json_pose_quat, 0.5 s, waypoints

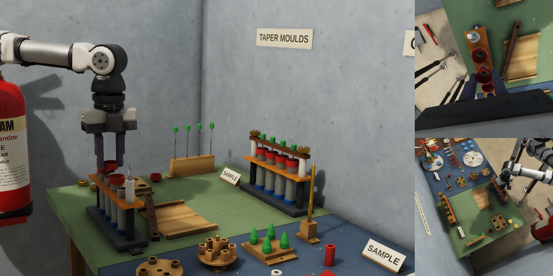R 573 -65 950, 0 0 -100, 85 -53 0, 33. Base. Camera -181 -710 1237, 86 46 -23, 48 -88 3
{"arm": {"position": [0.573, -0.065, 0.950], "rotation": [0.002, -0.874, -0.487, -0.001], "gripper": 0.033}, "base": [0.000, 0.000, 0.000]}

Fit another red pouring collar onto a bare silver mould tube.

{"arm": {"position": [0.573, -0.065, 0.943], "gripper": 0.022}}
